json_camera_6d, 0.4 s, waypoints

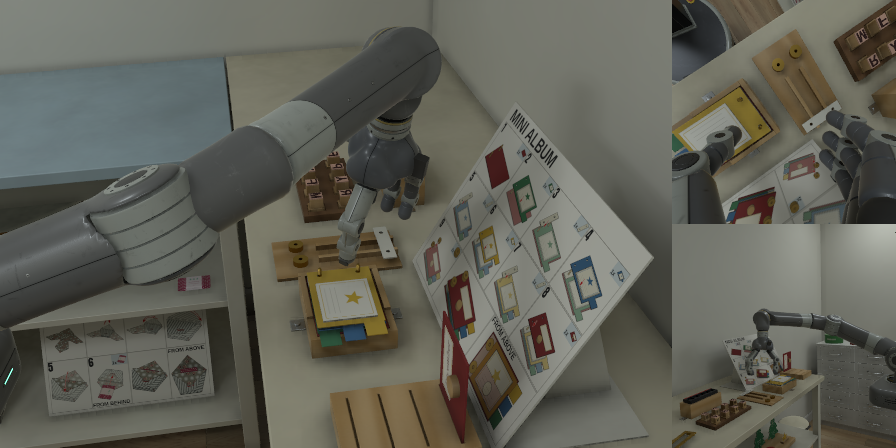R 50 -1 1229, -11 73 67, 47 -56 68, 110, tips 0 -70 176, 30 64 178, 0 64 178, -30 64 178. Base. Camera 746, -3 -86 -52
{"arm": {"position": [0.050, -0.001, 1.229], "rotation": [-0.875, -0.393, 0.282, 0.471, -0.559, 0.682], "gripper": 0.110, "thumb": [0.000, -0.070, 0.176], "index": [0.030, 0.064, 0.178], "middle": [0.000, 0.064, 0.178], "ring": [-0.030, 0.064, 0.178]}, "base": [0.000, 0.000, 0.000]}

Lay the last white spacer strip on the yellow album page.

{"arm": {"position": [0.068, -0.021, 1.285], "rotation": [-0.995, -0.081, 0.058, 0.094, -0.573, 0.814], "gripper": 0.107, "thumb": [0.000, -0.067, 0.176], "index": [0.030, 0.065, 0.178], "middle": [0.000, 0.065, 0.178], "ring": [-0.030, 0.065, 0.178]}, "base": [0.000, 0.000, 0.000]}
